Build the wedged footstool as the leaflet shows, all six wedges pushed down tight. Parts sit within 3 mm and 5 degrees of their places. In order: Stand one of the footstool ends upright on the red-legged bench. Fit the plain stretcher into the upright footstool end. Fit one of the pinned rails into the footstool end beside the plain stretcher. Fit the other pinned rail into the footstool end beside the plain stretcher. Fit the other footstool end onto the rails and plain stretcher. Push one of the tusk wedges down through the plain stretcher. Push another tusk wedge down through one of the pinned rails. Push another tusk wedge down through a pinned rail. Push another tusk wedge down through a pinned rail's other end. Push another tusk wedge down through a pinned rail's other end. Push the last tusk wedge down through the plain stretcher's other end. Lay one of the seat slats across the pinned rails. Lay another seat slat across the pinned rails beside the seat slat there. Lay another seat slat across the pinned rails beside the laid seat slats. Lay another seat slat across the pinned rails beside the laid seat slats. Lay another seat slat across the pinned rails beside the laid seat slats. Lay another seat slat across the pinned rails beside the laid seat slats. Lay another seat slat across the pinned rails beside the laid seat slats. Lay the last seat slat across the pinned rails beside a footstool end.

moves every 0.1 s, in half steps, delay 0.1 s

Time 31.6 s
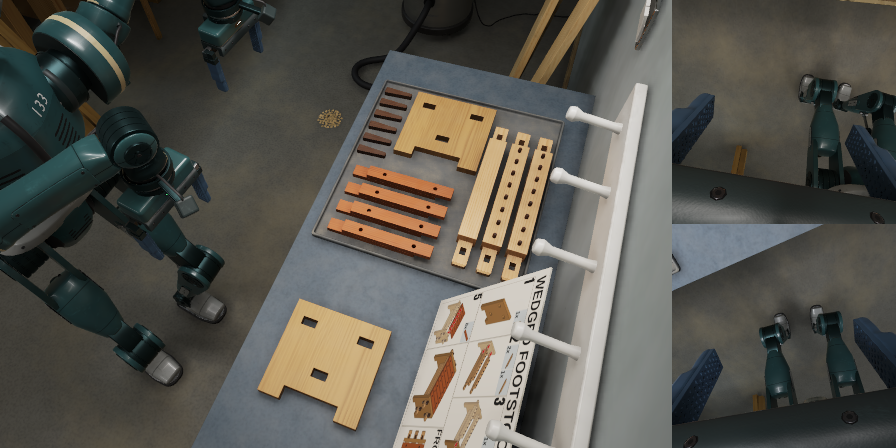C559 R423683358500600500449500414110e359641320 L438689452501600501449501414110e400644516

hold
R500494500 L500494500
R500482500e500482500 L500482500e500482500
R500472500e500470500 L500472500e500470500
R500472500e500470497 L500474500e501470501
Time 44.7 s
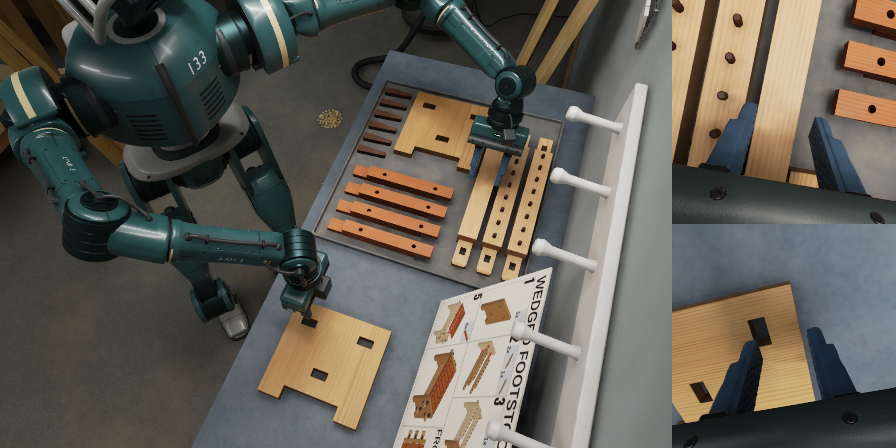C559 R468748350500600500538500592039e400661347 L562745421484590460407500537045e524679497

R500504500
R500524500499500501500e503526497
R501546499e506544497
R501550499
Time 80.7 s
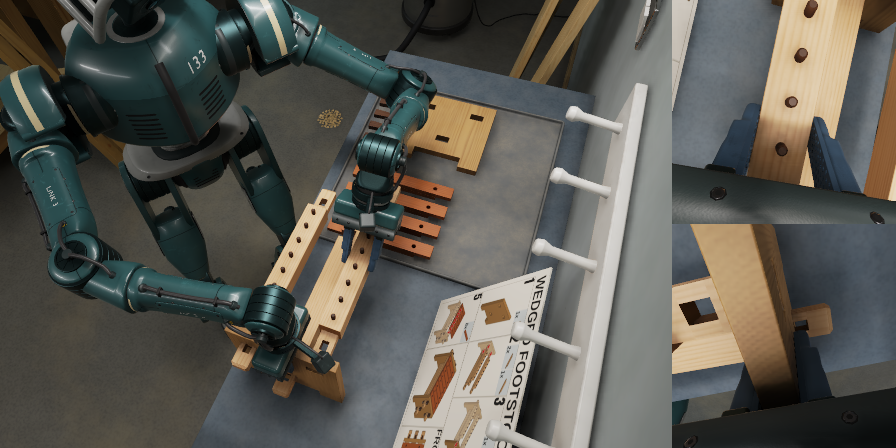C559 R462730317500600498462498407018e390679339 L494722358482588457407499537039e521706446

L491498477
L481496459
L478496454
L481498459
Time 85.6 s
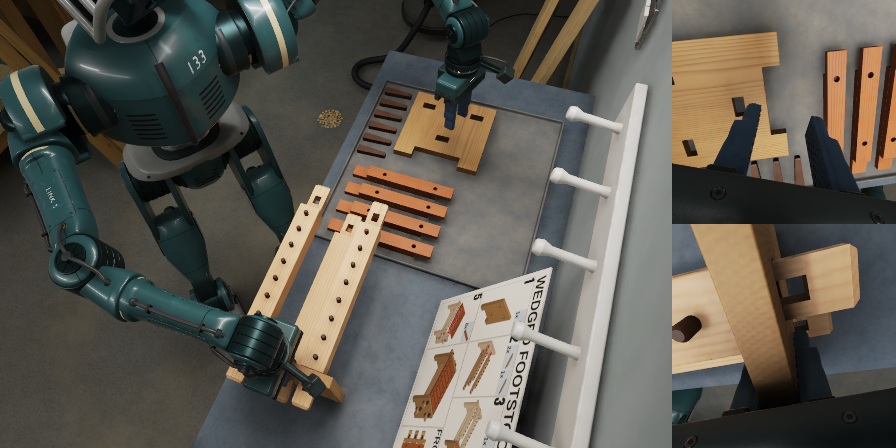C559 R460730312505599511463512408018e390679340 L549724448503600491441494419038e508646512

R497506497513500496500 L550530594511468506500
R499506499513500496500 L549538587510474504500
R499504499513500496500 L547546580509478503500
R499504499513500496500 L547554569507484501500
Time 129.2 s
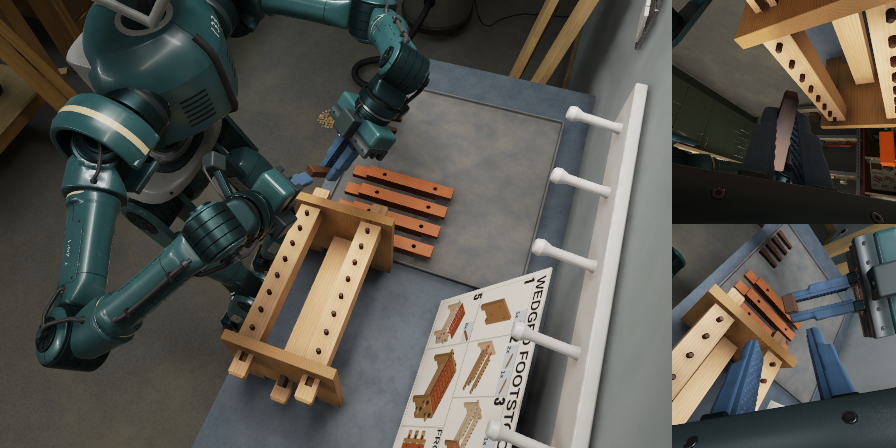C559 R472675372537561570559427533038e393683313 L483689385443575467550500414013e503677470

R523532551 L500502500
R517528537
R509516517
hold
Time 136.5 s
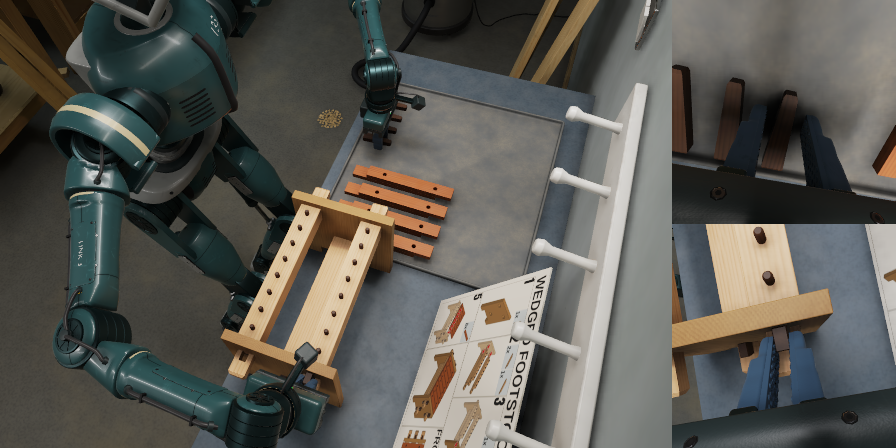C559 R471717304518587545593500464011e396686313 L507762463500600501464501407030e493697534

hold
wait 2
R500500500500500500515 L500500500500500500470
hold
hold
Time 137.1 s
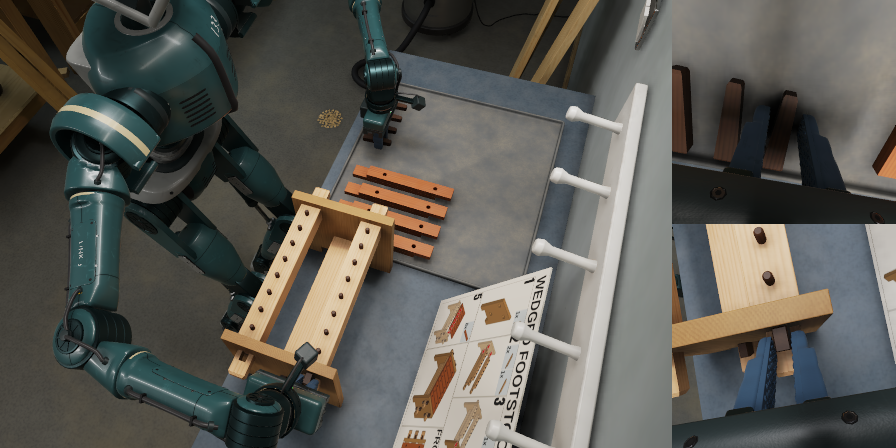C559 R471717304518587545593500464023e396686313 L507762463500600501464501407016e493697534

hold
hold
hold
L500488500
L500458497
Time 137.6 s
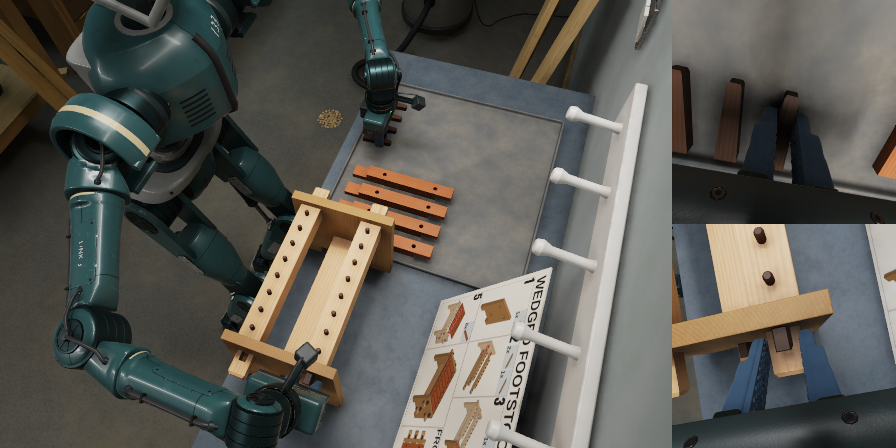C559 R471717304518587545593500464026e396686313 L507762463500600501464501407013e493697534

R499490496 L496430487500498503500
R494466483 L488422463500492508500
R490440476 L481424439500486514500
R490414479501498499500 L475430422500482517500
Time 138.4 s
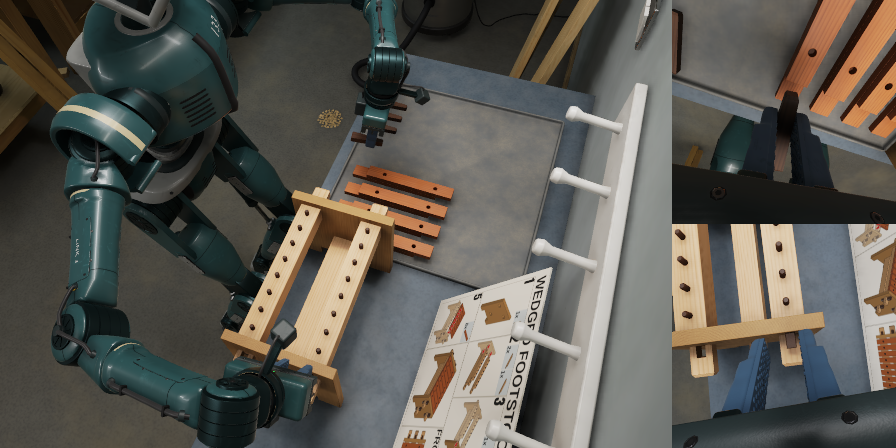C559 R469695310524585548596487476026e395681313 L500733437482598497485495401013e504692510

R510458610501466462500 L472436411499478518500
R508460612501464462500e467502499 L472438411499478518500
R507460613501462462500 L472438408497478520500
R505458612501462462500 L471436410497478520500
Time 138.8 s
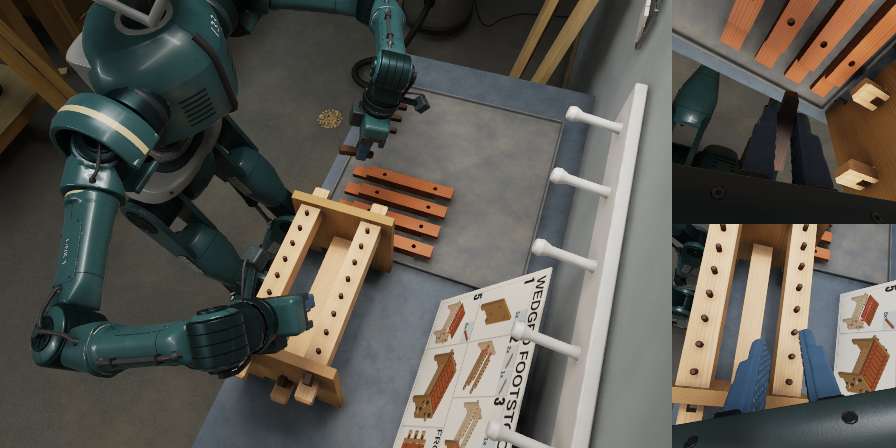C559 R471686333532577555592461501026e389681312 L495719417469595492502493400013e506688492

R502456612502462460500 L469434411497476523500
R498454610502462460500 L469430414497470525500
R498458610502464460512 L468426418497466528500
R501462610502464463500e518508501 L468422424497464531500
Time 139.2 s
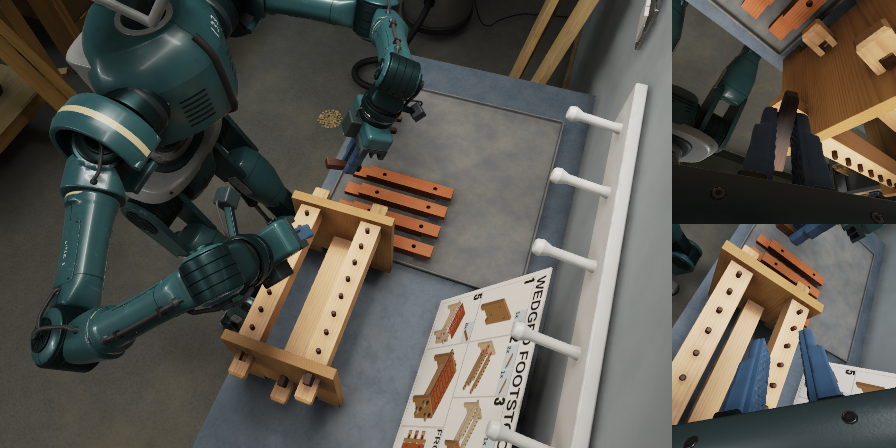C559 R471677356537567564574437524029e390683312 L488704399455588483524493403013e504683477

R505476600503470469500 L470424428497462534500
R514498583501480479500 L474430438496464533500
R519520566501490487500 L480446455497470525500
R522532555 L488470477499484513500
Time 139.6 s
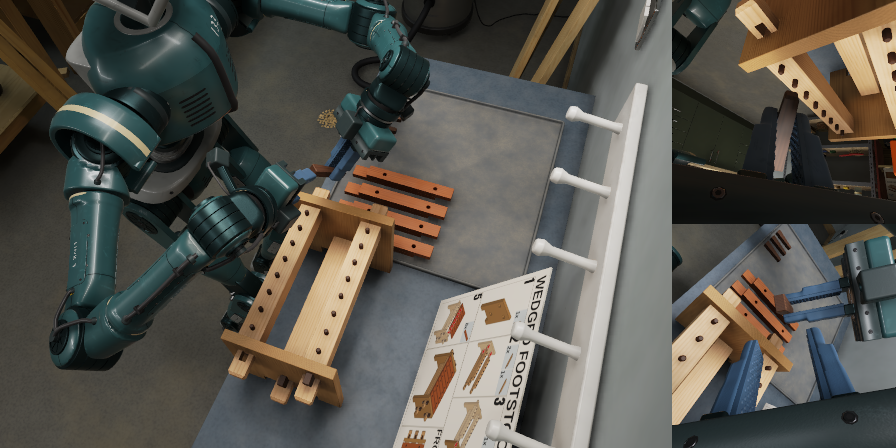C559 R473676374537561570558426534038e396686313 L483690386443576468549500413013e502680469

R519530544501498499500
R512518523
hold
L500502500500500500500
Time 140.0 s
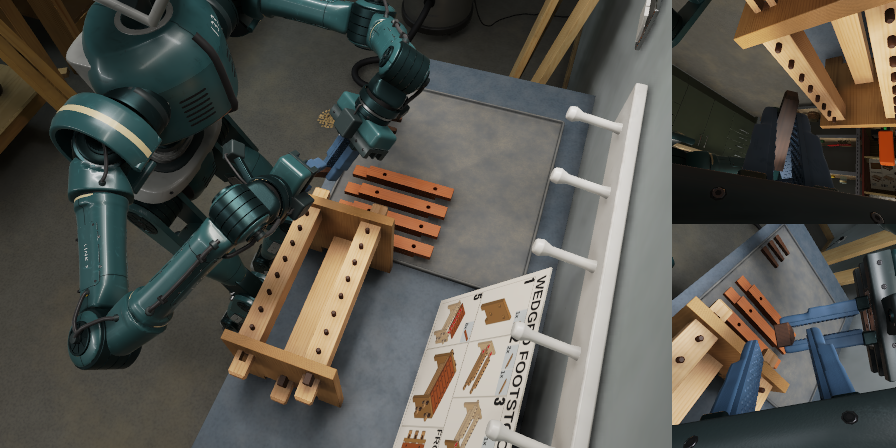C559 R476680380536561571557426534038e399689314 L483689385443575467550500414013e502680469

hold
R500500500
hold
R501502504500504500500
R504506510501508501462
R504506510
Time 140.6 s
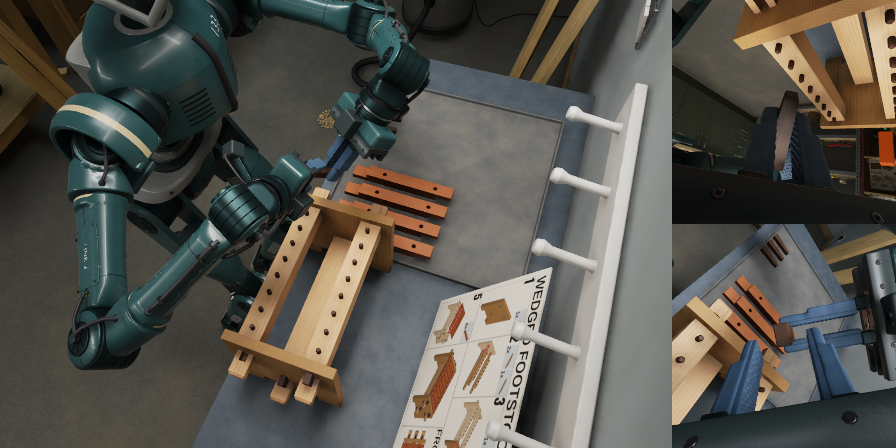C559 R476680380538560570558426533038e399689314 L483689385443575467550500414013e502680469

hold
hold
hold
hold
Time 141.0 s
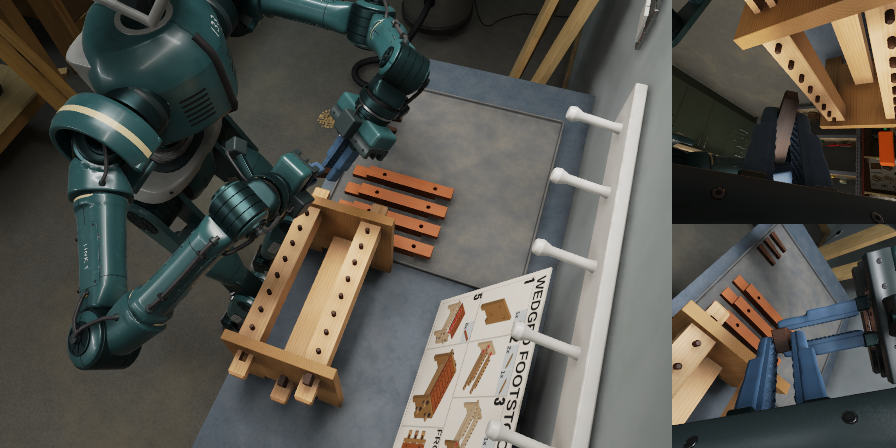C559 R476681381538560570559426532011e399689314 L483689385443575466550500414013e502680469

hold
hold
L500500500500500500517
hold
hold
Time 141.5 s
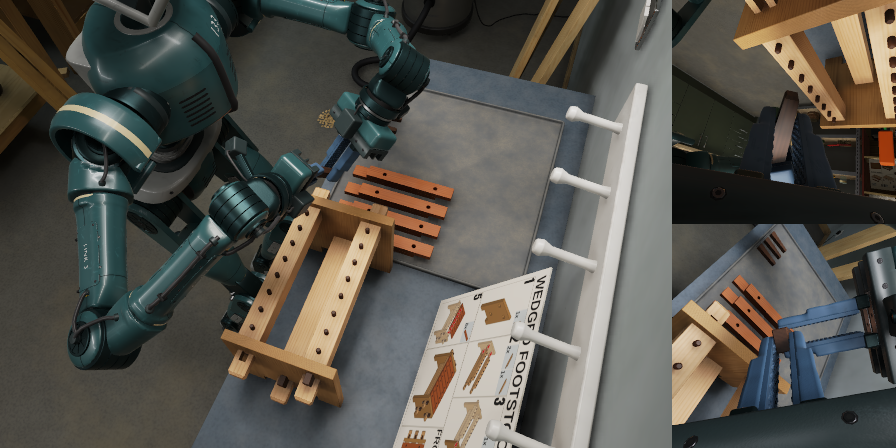C559 R476681381538560570559426532011e399689314 L483689385443575466550500414024e502680469

hold
R493494496499500501500 L509504508
R476478485499502501500 L533514529500502497500
R462466471500504503500 L551526556501508493500e515504548
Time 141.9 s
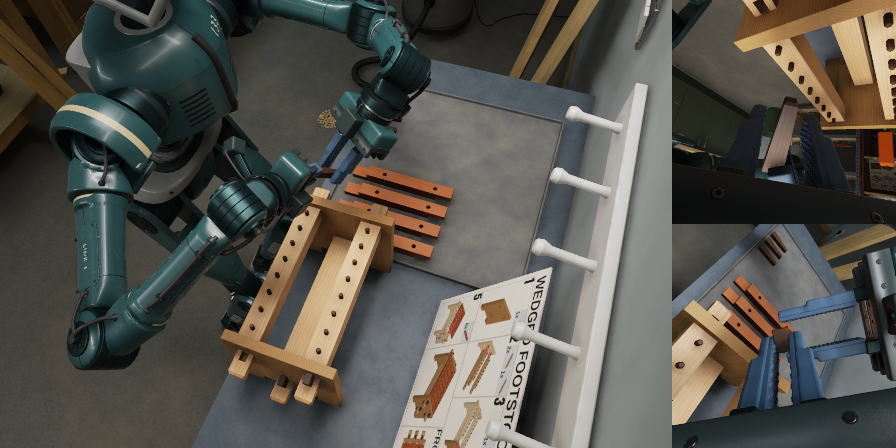C559 R474679379539561569560426532011e397688314 L486690387443575467550500413030e503681471

R453474451500512508500 L547538583500516486500
R453490434500520514500 L536548597500522480500
R454508421500526520500 L531552603501526479500
R457518416500530523500 L529552604503526477500e511500586
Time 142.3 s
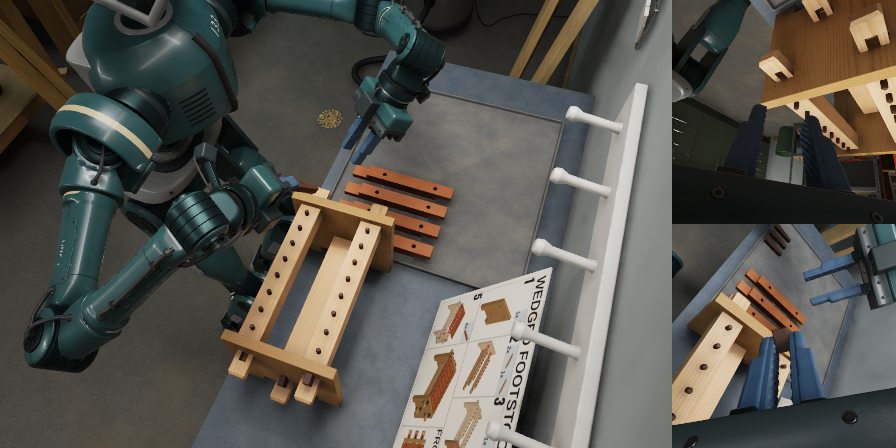C559 R466676369541563565567430525011e386683312 L493698404448581473539495408030e506683482

R458522411502532524500 L529552604503526477500e507494590
R457522413500532523500 L531550606503526477500e501492591
R457522413500530523500 L531552606503526477500e495488591
R457522413500530523500 L532550604501526479500e488494592
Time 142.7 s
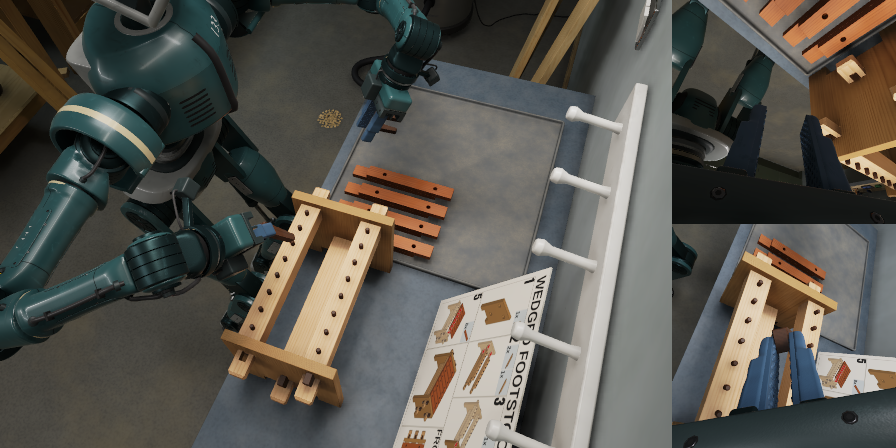C559 R456681348544571555583444504011e361669317 L499710429459590485518492402030e506683506

R458520411500530523500e451458525 L532550602501524479500
R458520411500532523500 L531550603504524479500
R457522413500530523500 L532552604504524479500
R457522413500530523500 L531552600503526477500
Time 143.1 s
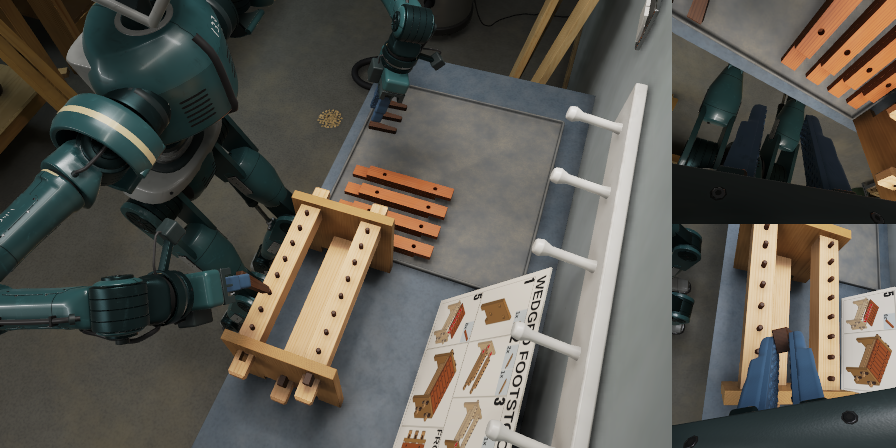C559 R447685330544577546590458484011e352661322 L506721451471596493498492400030e501685524

R457522413500530523500 L528562594501528476500
R460528421500528520500 L521574585501528476500
R468548441499522516500 L511588569503528475500
R483562466499514513500 L500594548503528475500
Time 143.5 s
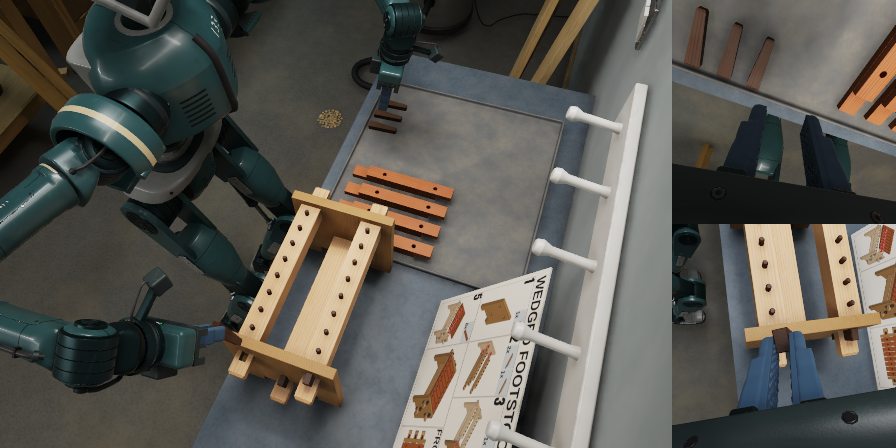C559 R439690315541583538590470468011e350658324 L509734468486599497480494402030e494686537

R496564490499508507500 L493590530501526479500
R501552504 L492570514500520483500
R501528507 L494536506
hold
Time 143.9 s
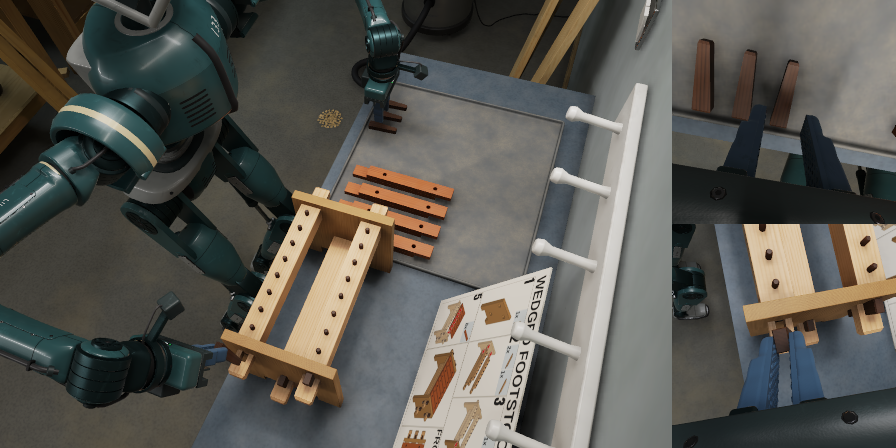C559 R438702313540585536589474463011e348657325 L508751474500600500463500407030e488691545

hold
R507510513501500499500 L508516494
R512520523 L518534490501498499500
R509522520 L518540490
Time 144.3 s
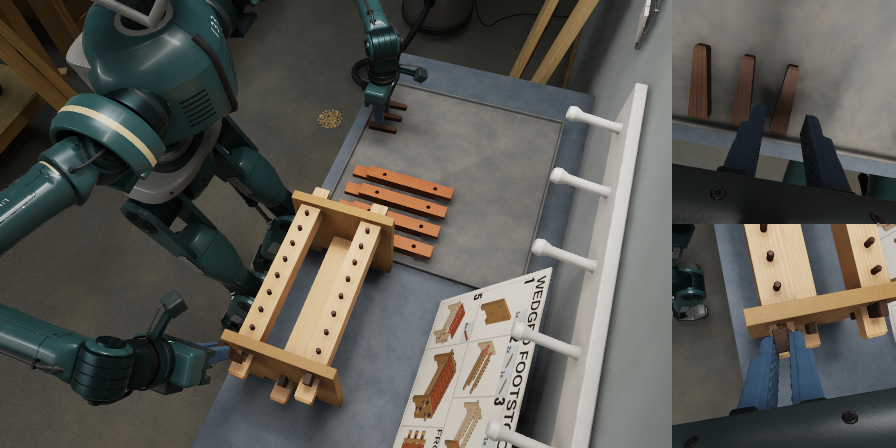C559 R439704315540584536589473463011e348657325 L510754473500600500463500407030e488692543

R503516508 L513536493
R497508503501500501500 L506532497
R496504501503500506500 L501528499
R503502500506500514500 L500516500
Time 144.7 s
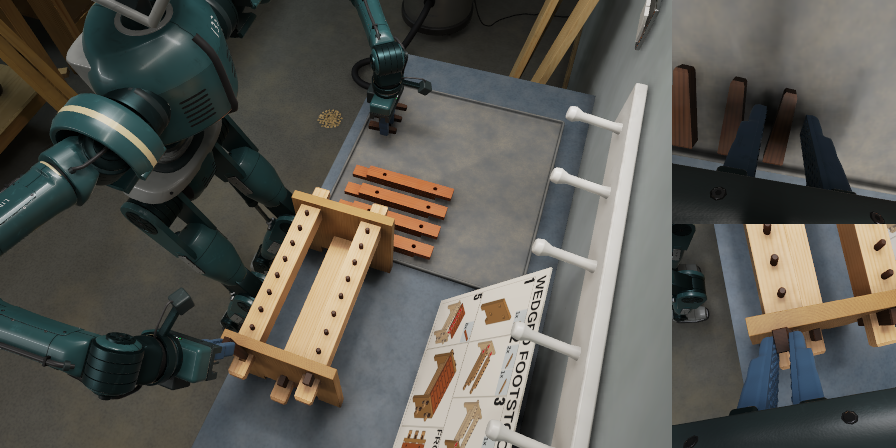C559 R439707316539584537589475463011e349657324 L511761472500600501463501407030e489695541

R510502496509500523500
R513504496510498527500
R513506496512498525500 L500500500
R510508496509500520500
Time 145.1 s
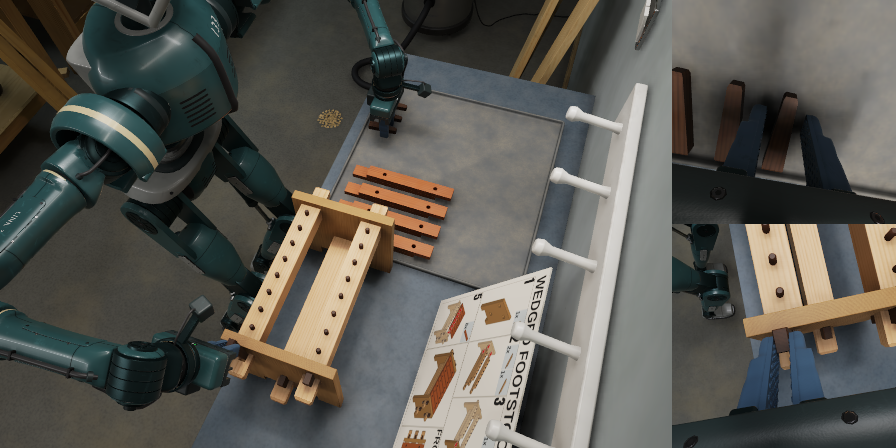C559 R442707316523587543593494463011e359667318 L511762472501600501463501407030e489695541

R508508497504500513500
hold
hold
hold
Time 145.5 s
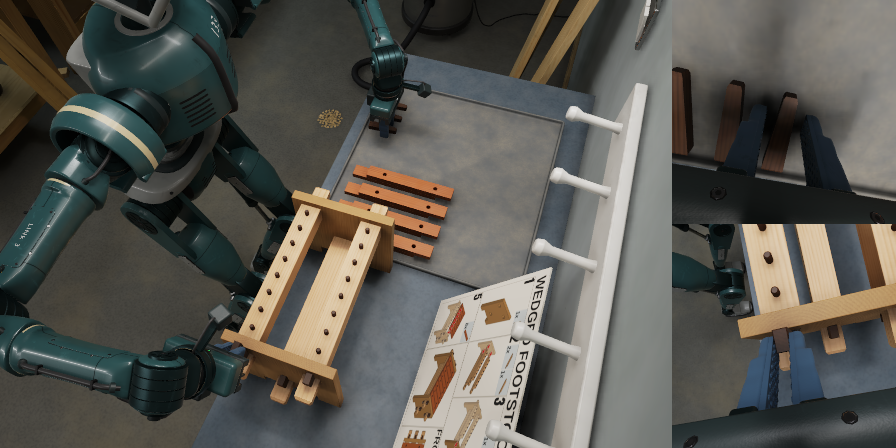C559 R443708315518587545593500463011e363672316 L511762472501600501463501407030e489695541

R501520501
R501540501
R501542501
R501532501
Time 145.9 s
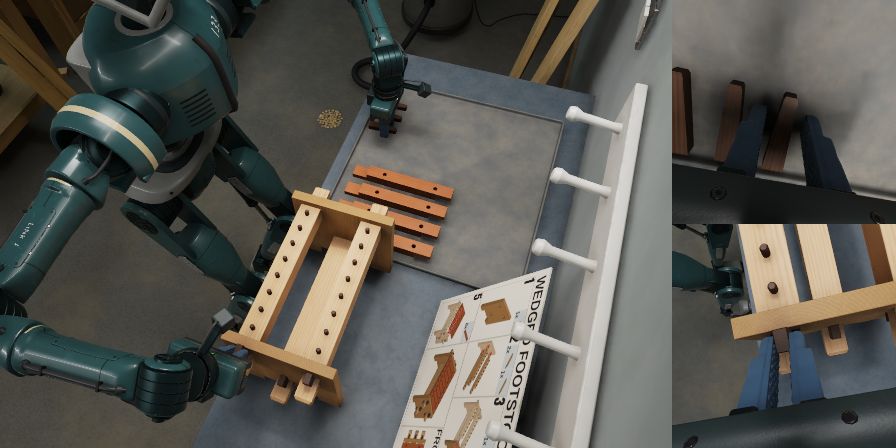C559 R443713315518587545593500463011e363671316 L511762472501600501463501407030e489695541

R501524501
R501520501
hold
R501508501
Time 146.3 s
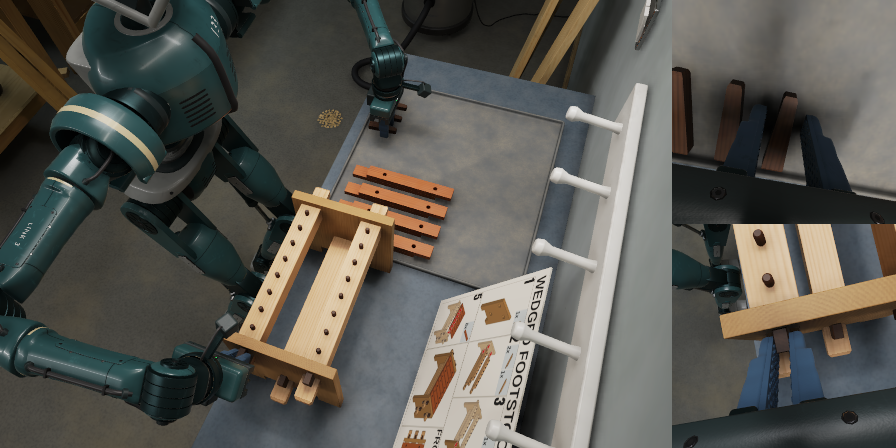C559 R443717315519587545593499463011e362671316 L511762472501600501463501407030e489695541

hold
hold
R500500500
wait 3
R501500499500500500515 L500500500500500500470
hold
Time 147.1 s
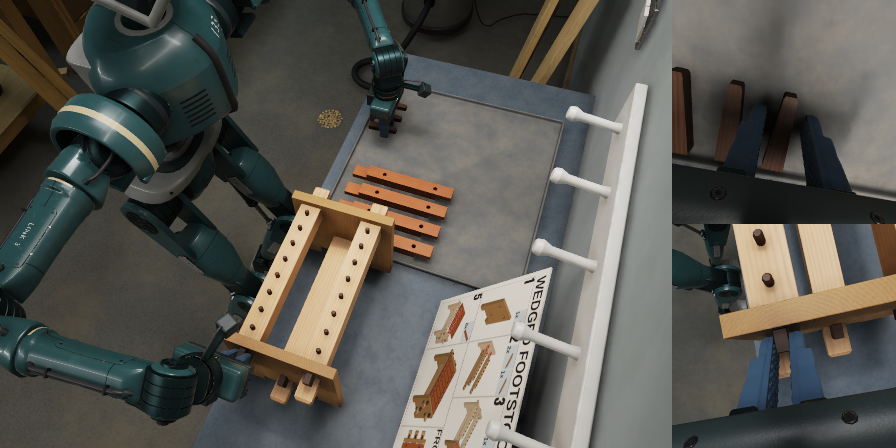C559 R443717315519587545593499463011e362671316 L511762472501600501463501407030e489695541

hold
R500500500
hold
hold
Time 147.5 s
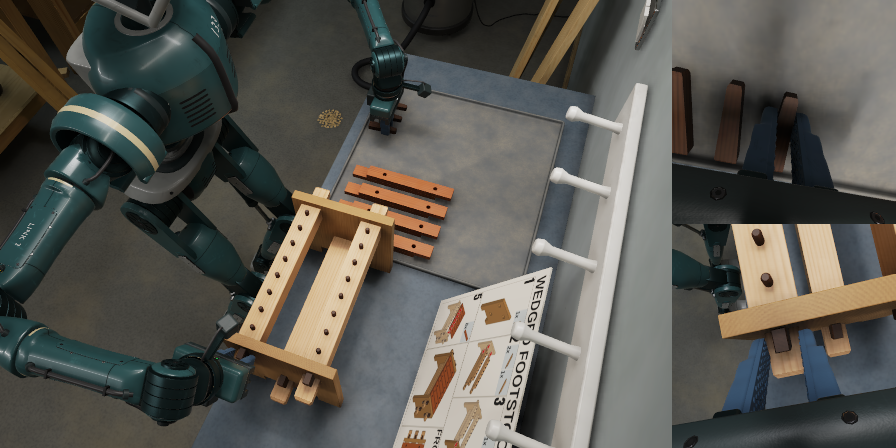C559 R443717315519587545593499463026e362671316 L511762472501600501463501407013e489695541

R497492497 L500488500
R493470485 L501458499
R490442476 L507430490500494503500
R493416476499500501500 L515418473499484510500
R504412493489500506500 L524418456497474514500
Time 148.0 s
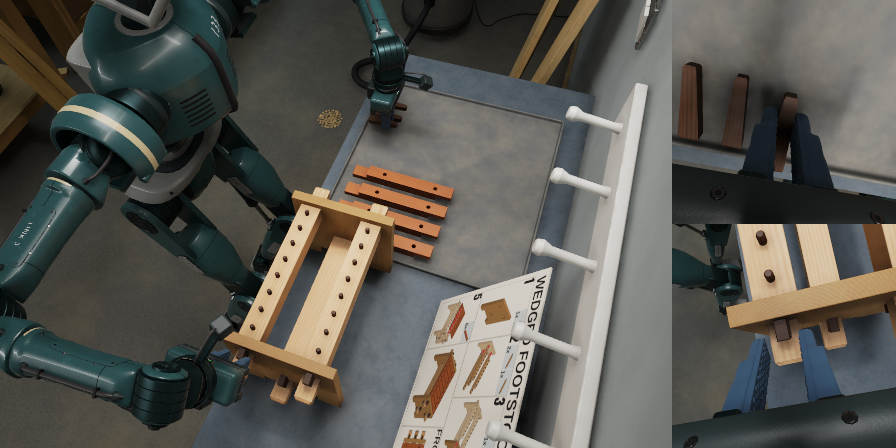C559 R441709312519587545593499463026e364672316 L512752471499600500466500406013e491692540

R526428525472498512500 L531422440497466517500
R539450549462498516500 L533430437497462520500
R539466549463500514500e580526487 L529444447497468517500
R533476541469500512500e559488491 L521456459497476511500
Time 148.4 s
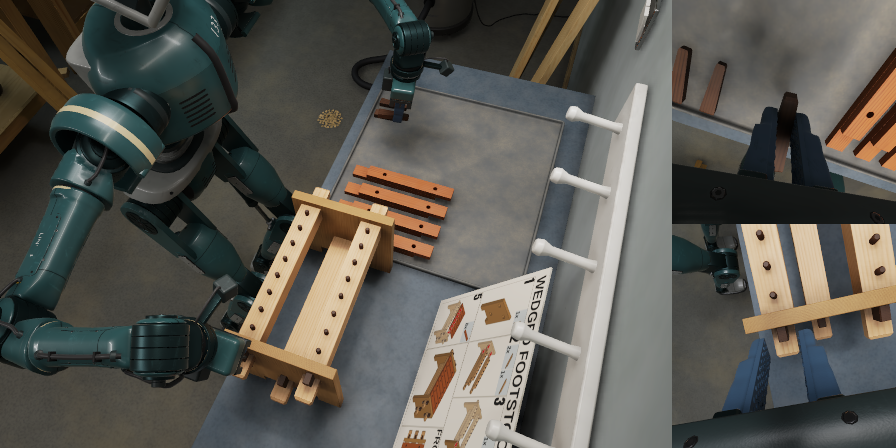C559 R447695318511596527593500464026e378680313 L519736459487599496491495401013e499690527

R529480539472500512500e544460493 L517462463499480510500e511492477
R530482541472500512500e544448495 L518460462497478511500e518486462
R534480542470500510500e548442500 L519456457499474513500e510490476
R536476546470498510500e557434505 L518450453499472513500e517482455
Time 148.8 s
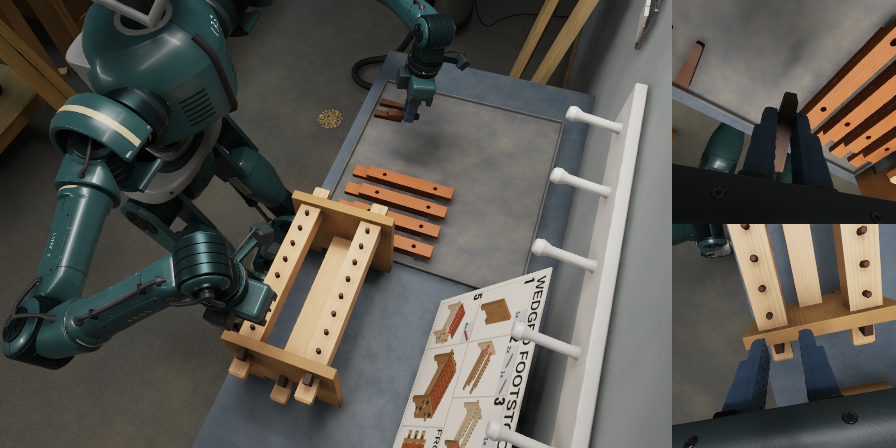C559 R453691326502600505593500463026e388670312 L523727451480598491508493401013e503687519

R537476553468498510500e565428511 L515446450499468516500
R546476567465494505500e579430519 L509436442497460520500e515470450
R553476580466488497500e582430528 L501430436496456521500e514460457
R556480589473484490500e572426535 L492428436495454523500e510462462
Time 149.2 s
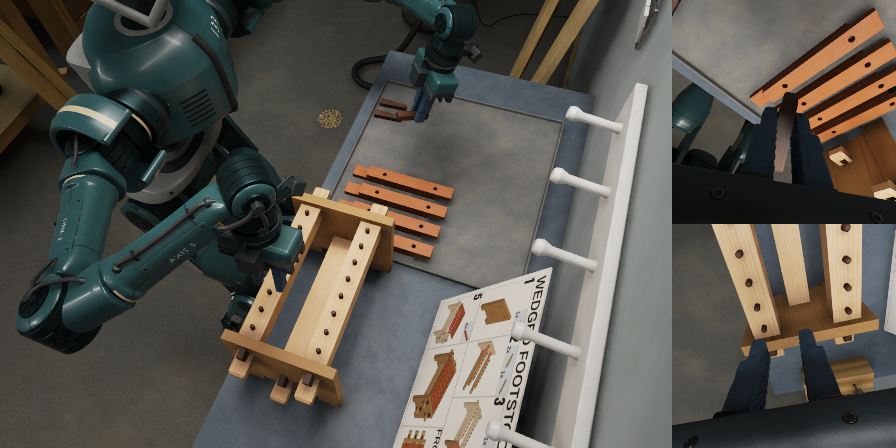C559 R461687336497599484594497466026e399659314 L526717441472595485530494405013e505684511

R557486593479480482500e557424539 L485430441495454523500
R556492597488472472500e539434538 L483434446496456521500
R555498601495466465512e530460529 L483450458497464517500
R553502603502464460500e527484518 L488472477499480510500
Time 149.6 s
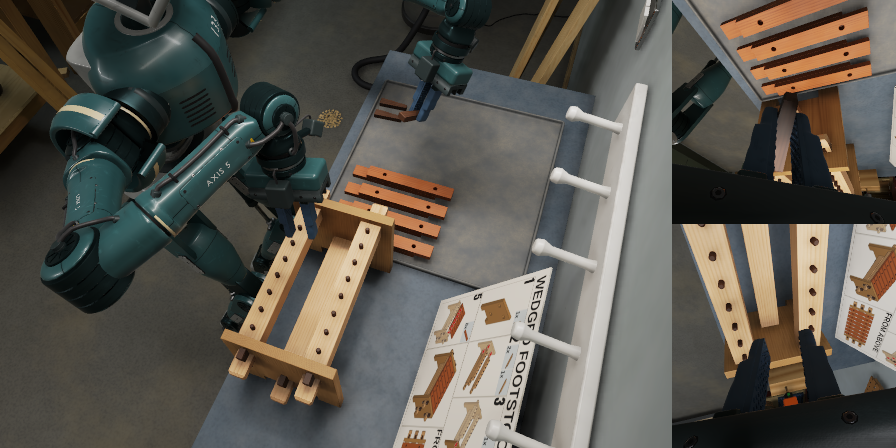C559 R474683358517593468596478484026e414642323 L524701427464588469563499423013e507677503

R553504606507460456500e526498511 L496492493
R553504606509458456500
R550504606509458456500
R550504606509460456500
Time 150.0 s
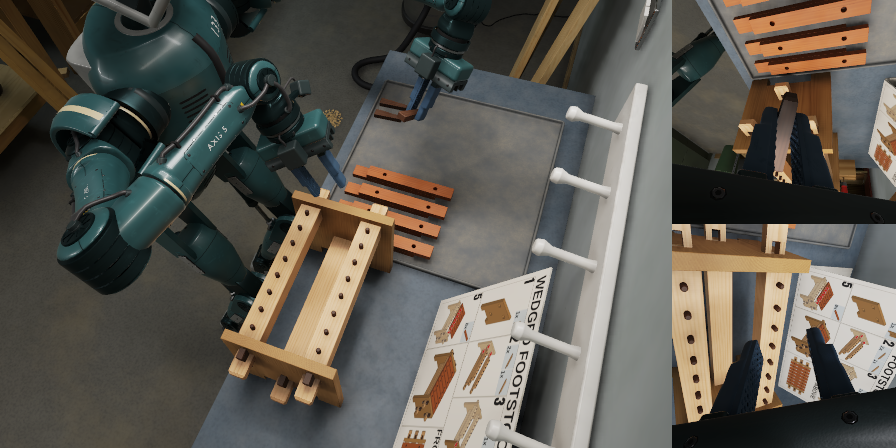C559 R485684380551584481586450509038e420642326 L523698425464587467567500426013e507676503

R549502607508458455500
R548498608508458455500e543520517
R545498606509460456500e545524519
R548502600508462460500
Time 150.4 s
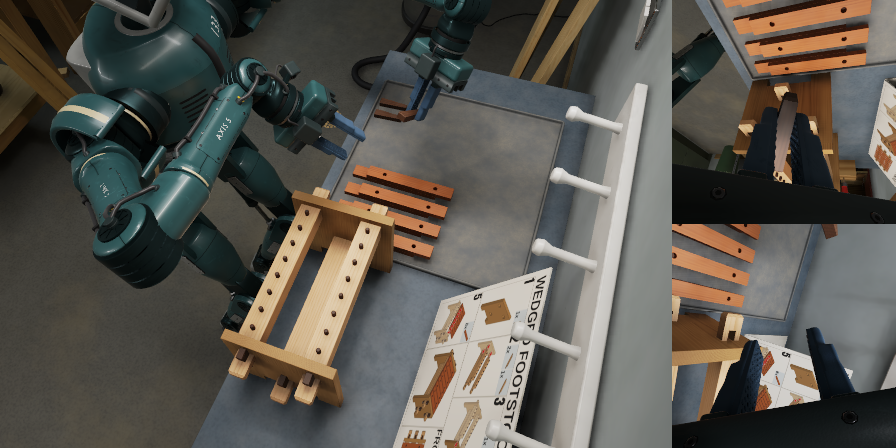C559 R495685402577564503561425527038e430645330 L523699425464587467567500426013e507676503

R550510586507468467500
R554516559505480477500
R556520538504490487500
R557524522503496494500
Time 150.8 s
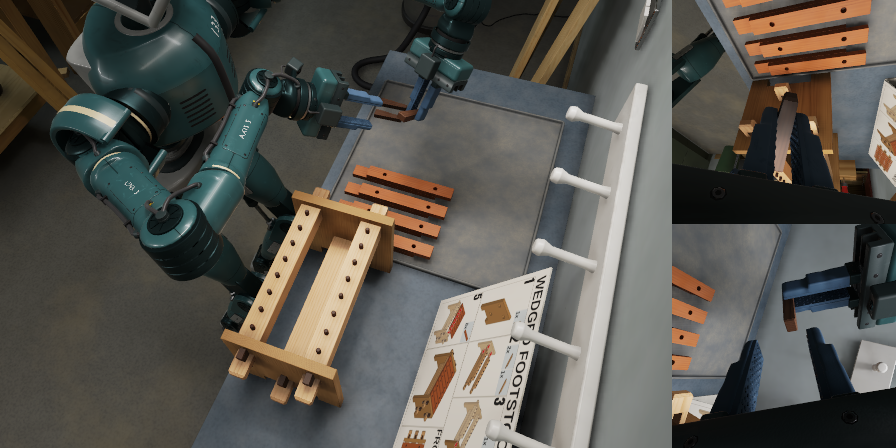C559 R505687418586547521539414534038e440653335 L523699425464587467567500426013e507676503

R548524514
R527514504
R508504500 L500500500
hold
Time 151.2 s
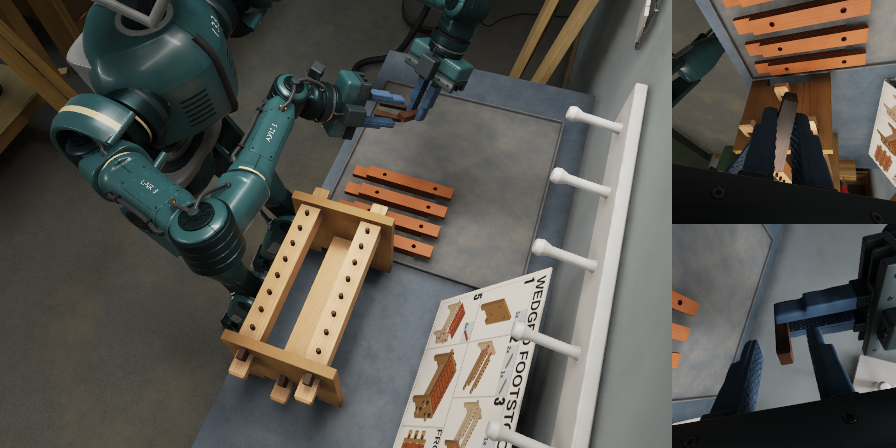C559 R513691421586546522537414534038e443657338 L523699425464587467567500426013e507676503

hold
R510502496500504500500
R517506491503506500462
R513506493
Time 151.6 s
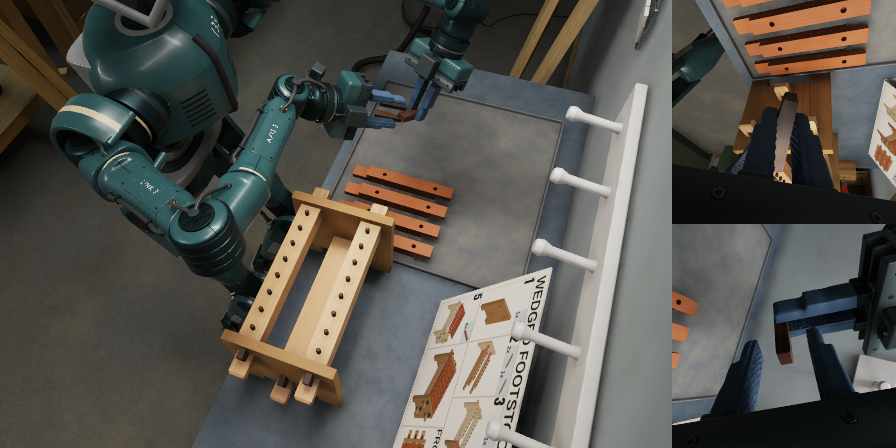C559 R514691420587546521538413533038e444657338 L523699425464587467567500426013e507676503

R504504496500502500500
R500500500
hold
hold
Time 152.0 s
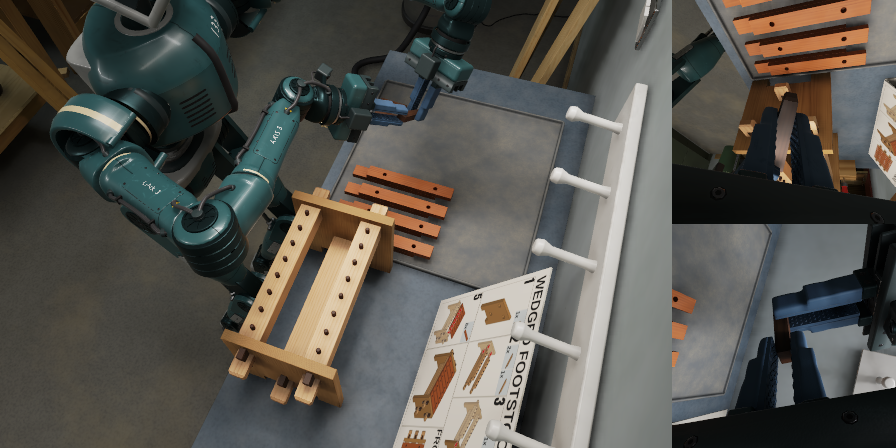C559 R515692419587546519538413532011e444658338 L523699425464587467567500426013e507676503

hold
hold
L500500500500500500517
hold
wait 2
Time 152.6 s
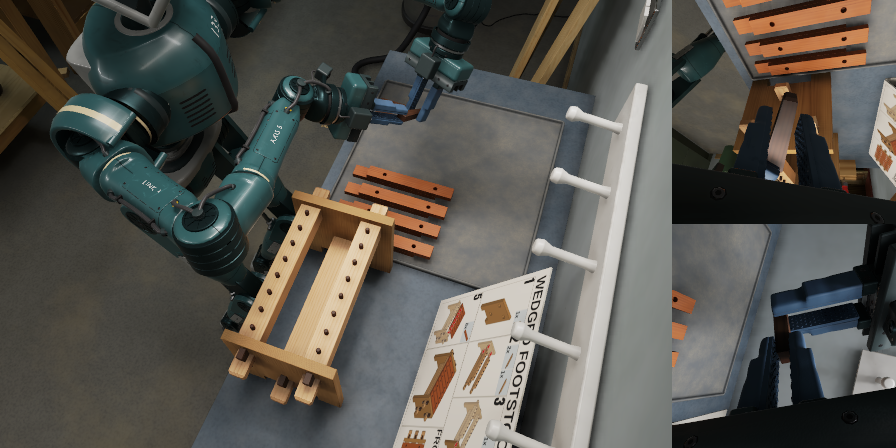C559 R515692419587545520538413532011e444658338 L523699425464587467567500426029e507676503

R490492490 L510504513500502500500
R471480472500502503500 L527508538500506497500
R463474461499512510500e469464480 L526522565500516492500
R470482459496526518500e484450502 L505540583501530484500
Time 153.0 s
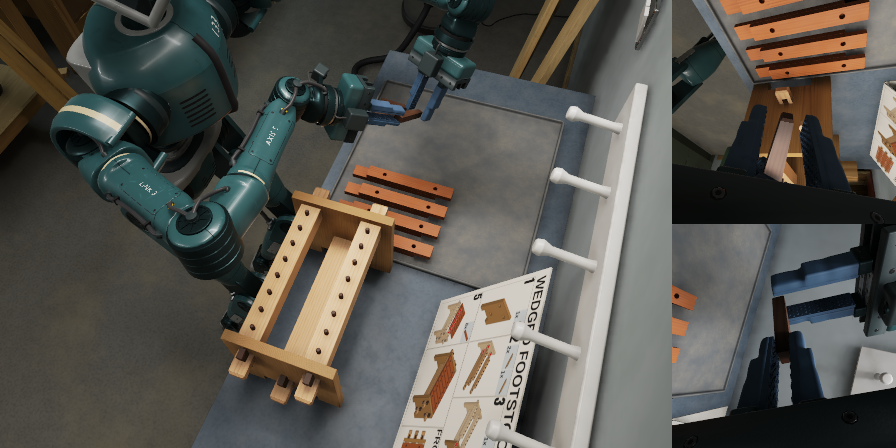C559 R512689416587547518540414531011e440654335 L526700430464588468565499424030e507677507

R481494465492536528500e507450527 L487554593504542479500
R490502470490542533500e523456545 L481558594505546477500
R493506473489544534500 L480558592504546479500
R494506475489544534500 L480556592504544479500
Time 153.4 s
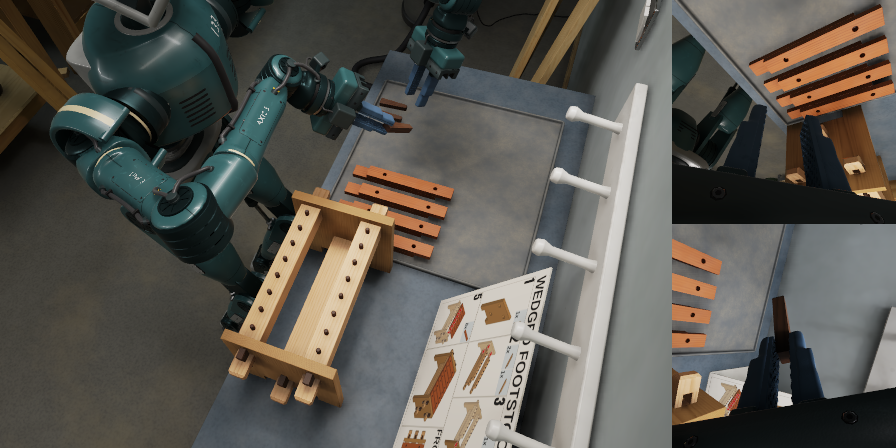C559 R508688408577563494563425522011e443645343 L523711449470593481539494408030e502682523

R491506475492544534500 L481556591504544479500
R491506475492544534500 L481558588504544479500
R490508473490544533500 L481564582504544479500
R488510475489544534500 L481572577504546479500
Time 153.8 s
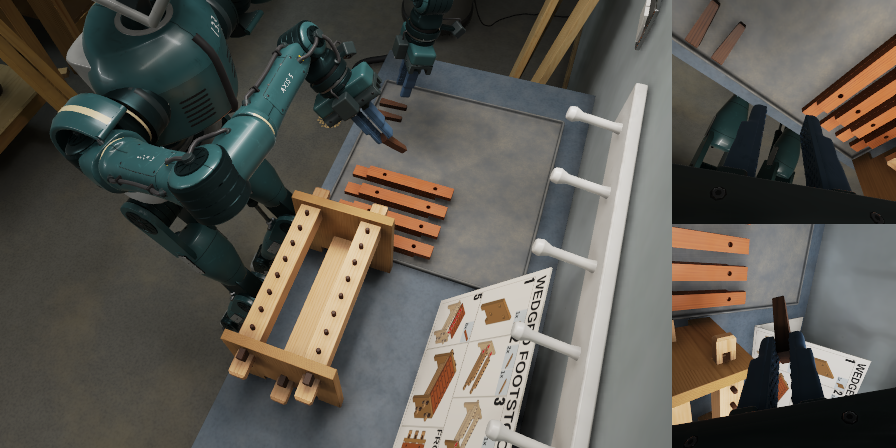C559 R506689403553579468583445502011e449642353 L518723468480598492506493400030e494684539

R486516469489542534500e519488544 L479580564504544479500e454502561
R483528461492542534500e510482538 L479588550504540479500
R483538455493540530500e505482530 L482588533503536480500
R484546453493534524500e504494518 L483582520503530486500
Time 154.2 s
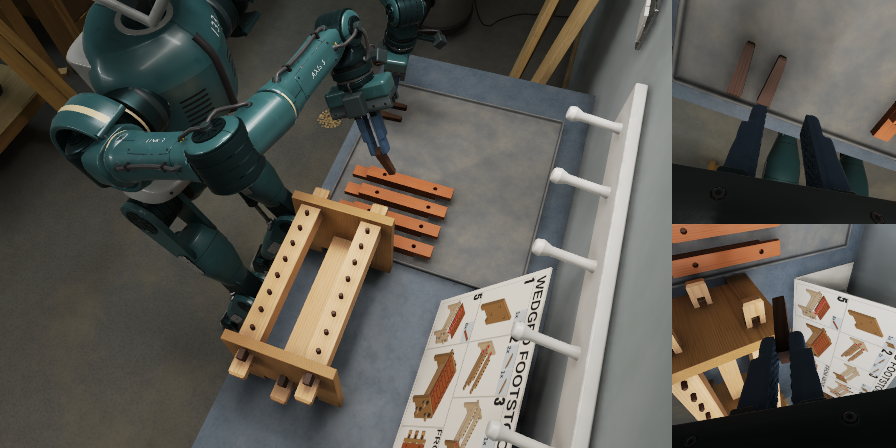C559 R503694396520585451591466478011e451639361 L514741481494600499474497403030e485686549

R488538463495522517500e503500508 L489558509501520490500
R493520482e501500504 L494526503
R497504494
hold
